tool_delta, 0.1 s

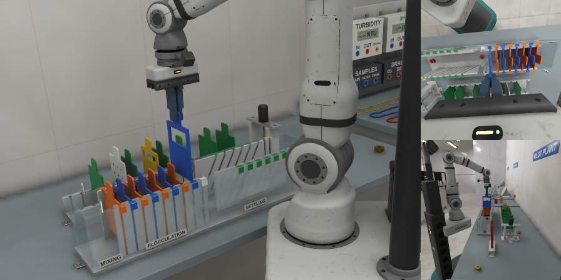R -101 334 1081, 0 100 0, -83 0 -55, 3. Base. Camera 1422, -2 35 94, 100 7 0

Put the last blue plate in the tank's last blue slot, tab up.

R499500525500500500497
